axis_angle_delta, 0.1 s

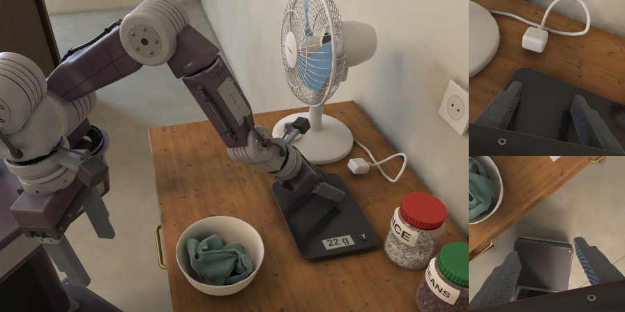R 360 -27 213, 13 5 -99, 35 -94 0, 71. L 540 451 44, 42 61 -67, 83 -56 0, 65. Camera 729 -243 711, -40 65 -65, 85 53 0

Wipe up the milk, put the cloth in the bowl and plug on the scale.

right position: 0.0 0.0 0.0
left position: -0.1 0.1 -0.1; gripper: 6.9
